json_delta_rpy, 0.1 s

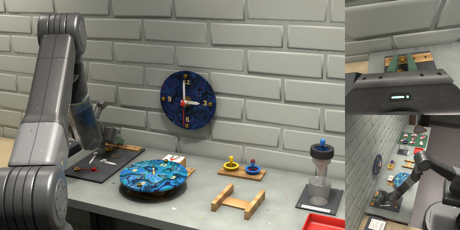R 742 269 34, 82 -4 -57, -4 -100 0, 24. Base. Camera -513 -598 649, 84 44 -33, 45 -89 -4

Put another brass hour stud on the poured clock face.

{"arm": {"grip": 0.08}}
